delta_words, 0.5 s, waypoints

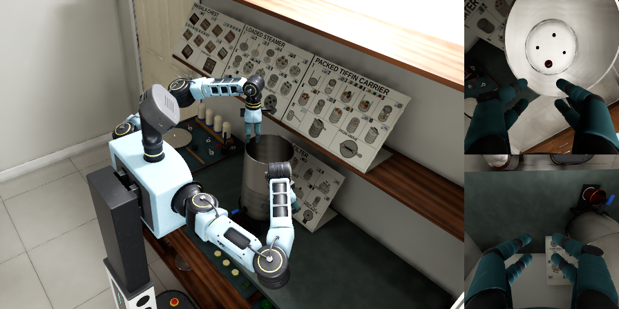R 231 960 902, 22 96 19, -63 0 77, 30, tips 18 -23 131, 19 23 131, -19 23 131, -19 -24 131. L 119 855 1211, 5 100 1, 2 0 -100, 42, tips 18 30 131, 19 -29 131, -19 -30 131, -19 29 131. Base. Camera 1317, 3 62 78, 100 -5 0

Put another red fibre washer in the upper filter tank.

R left 1 away 1 tipaway 0 close 1t500499500i500500500m500501500r500500500 L left 107 down 37 away 79 ccw 29 tipright 1t500500500i500500500m500500500r500500500 B500500500
